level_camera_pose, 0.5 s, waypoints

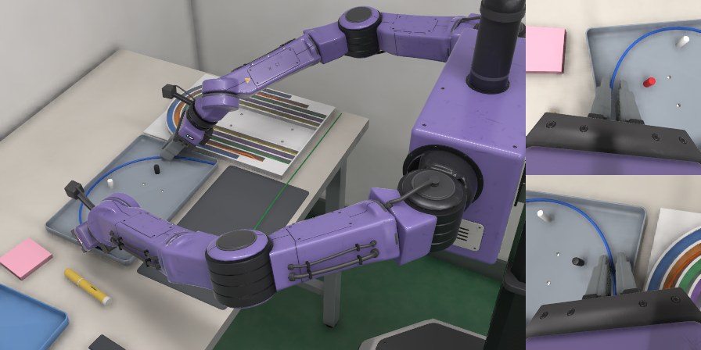R -259 994 1205, -64 76 7, 12 0 99, 14. L -390 993 950, -46 72 52, 75 0 66, 14. Base. Camera 1816, -3 67 75, 100 4 0
R435748551436576507512500599014 L403748487454572552575500566014 B500500500

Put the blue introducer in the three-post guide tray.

R436740551436576508512500599054 L403740487456574550575500566054
